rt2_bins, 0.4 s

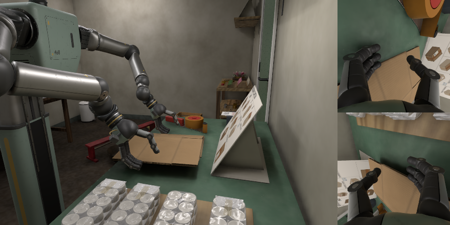R 504 -220 90, 64 -7 -77, -77 -7 -63, 60, tips 0 -40 145, 23 38 146, 0 38 146, -23 42 146. L 540 236 41, 63 -5 -77, 75 -18 63, 60, tips 0 40 145, 23 -38 147, 0 -38 147, -23 -38 146. Base. Camera 671 -892 427, -12 96 -26, 99 12 -3

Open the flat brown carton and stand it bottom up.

0 127 131 147 129 128 120 134 128 128 128 128 128 128 128 128 128 128 127 128 128 133 128 129 128 136 135 128 128 128 128 128 128 128 128 128 128 128 129 128 128 128
